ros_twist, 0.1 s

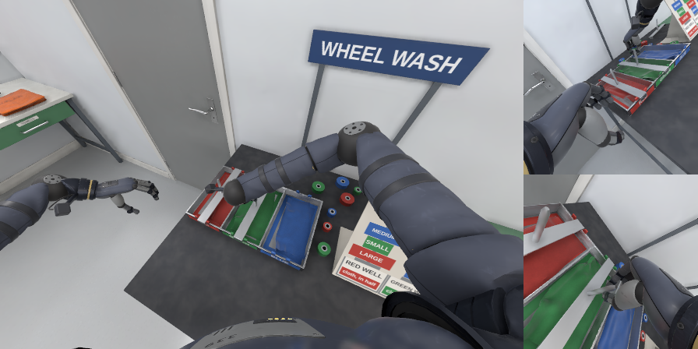R 510 -41 121, 0 -18 -98, 93 -35 6, 0, tips 15 37 124, 16 57 125, 7 45 63, -10 43 56, -22 42 51. L 504 343 166, -10 -34 -93, -50 83 -25, 60, tips 15 -9 124, 21 -84 125, 4 -84 125, -13 -84 122, -27 -86 109. Base. Head -8 50. Camera 127 -10 711, 64 -9 -77, -14 -99 0

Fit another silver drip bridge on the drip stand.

right_twist: {linear: {x: -0.007, y: -0.006, z: -0.019}, angular: {x: 0.00, y: 0.00, z: 0.00}}
right_gripper: {position: 0.000}
right_thumb: {thumb_x: 0.000, thumb_y: 0.000, thumb_z: 0.000}
right_index: {index_x: 0.000, index_y: 0.000, index_z: 0.000}
right_middle: {middle_x: 0.000, middle_y: 0.000, middle_z: 0.000}
right_ring: {ring_x: 0.000, ring_y: 0.000, ring_z: 0.000}
right_little: {little_x: 0.000, little_y: 0.000, little_z: 0.000}
left_twist: {linear: {x: 0.000, y: 0.000, z: 0.000}, angular: {x: 0.00, y: 0.00, z: 0.00}}
left_gripper: {position: 0.060}
left_thumb: {thumb_x: 0.000, thumb_y: 0.000, thumb_z: 0.000}
left_index: {index_x: 0.000, index_y: 0.000, index_z: 0.000}
left_middle: {middle_x: 0.000, middle_y: 0.000, middle_z: 0.000}
left_ring: {ring_x: 0.000, ring_y: 0.000, ring_z: 0.000}
left_little: {little_x: 0.000, little_y: 0.000, little_z: 0.000}
cmd_vel: {linear: {x: 0.000, y: 0.000}, angular: {z: 0.00}}
head: {pan: 0.00, tilt: 0.00}
